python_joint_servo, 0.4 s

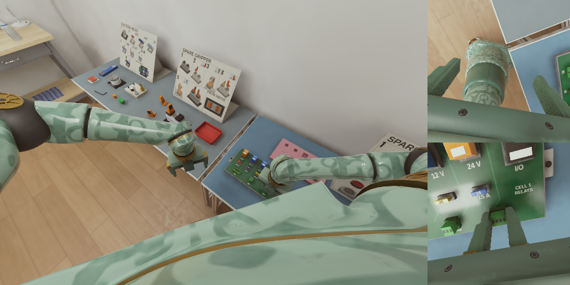R joints 16 63 -70 118 58 -76 139, 211 -298 45, 0 0 -100, -82 -57 0, 22. L joints 86 4 -121 95 -118 70 -105, 348 -8 157, 0 0 -100, 0 -100 0, 110. Torso joints 554. Base. Camera 86 -22 700, 54 -17 -83, -30 -96 0
right.servo_j([0.275, 1.107, -1.223, 2.064, 1.007, -1.326, 2.421])
right.gripper.move(0.022)
left.servo_j([1.501, 0.074, -2.106, 1.653, -2.055, 1.224, -1.837])
left.gripper.move(0.110)
torso.move(0.554)
base.move(0.000, 0.000, 0.000)

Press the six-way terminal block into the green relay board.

right.servo_j([0.277, 1.113, -1.222, 2.075, 1.012, -1.333, 2.426])
right.gripper.move(0.030)
